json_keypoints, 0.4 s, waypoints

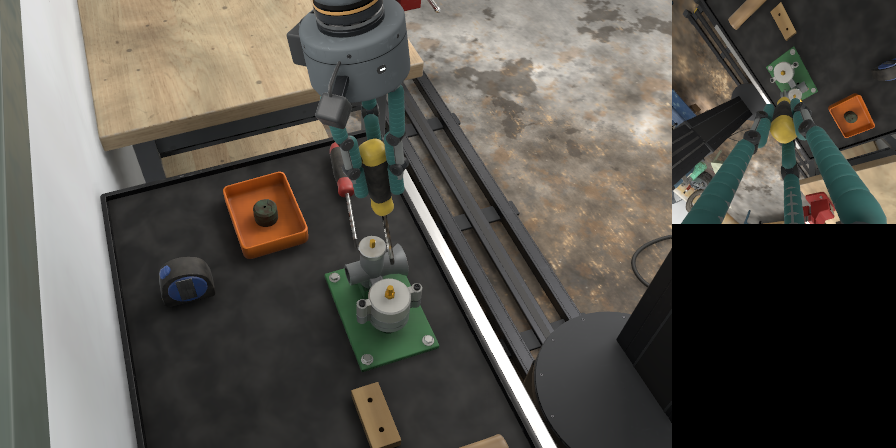R 651 -28 1205, -11 14 -98, 98 17 -9, 31. Base. Camera 849 457 1775, -18 -60 -78, -95 32 -2
{"arm": {"points": [664.1, -45.3, 1322.6, 625.8, -32.3, 1206.8, 675.7, -23.6, 1202.4]}, "base": [0.0, 0.0, 0.000]}

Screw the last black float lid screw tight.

{"arm": {"points": [666.4, -52.6, 1261.6, 639.6, -34.5, 1145.6, 657.3, -24.6, 1144.8]}, "base": [0.0, 0.1, 0.000]}
